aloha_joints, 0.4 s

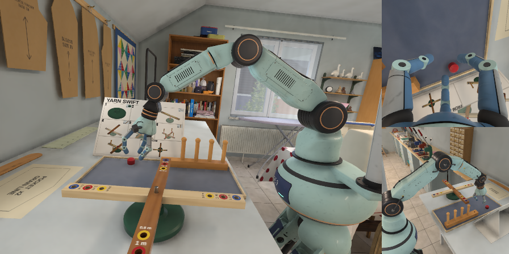R joints -3 46 73 5 39 35, 672 56 934, 27 8 -96, 79 -59 18, 55, tips 0 -35 146, 31 18 146, -31 18 147. Torso joints 295. Base. Camera 422 728 1212, 6 -97 -22, -99 -8 8
[-0.059, 0.794, 1.273, 0.088, 0.680, 0.617, 0.38, 0.000, -0.035, 0.146, 0.031, 0.018, 0.146, -0.031, 0.018, 0.147, 0.295, 0.000, 0.000, 0.000]

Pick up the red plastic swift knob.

[-0.022, 0.995, 0.895, -0.010, 0.979, 0.789, 0.39, 0.000, -0.036, 0.146, 0.031, 0.018, 0.146, -0.030, 0.017, 0.146, 0.295, 0.000, 0.000, 0.000]
